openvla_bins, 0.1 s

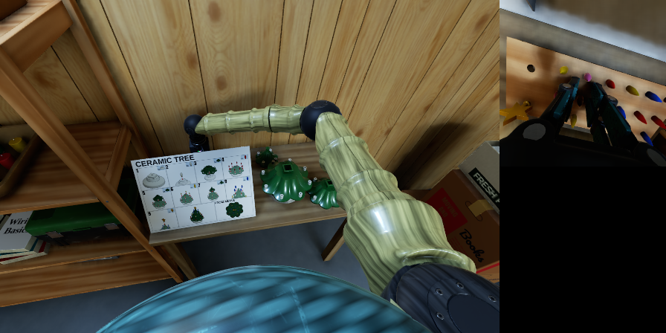R -215 -10 1057, 0 65 76, -99 12 -11, 24. Base. Head -19 49. Camera 846, 0 -65 -76

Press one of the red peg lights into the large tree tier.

128 128 129 128 128 128 55 128 128 128 128 128
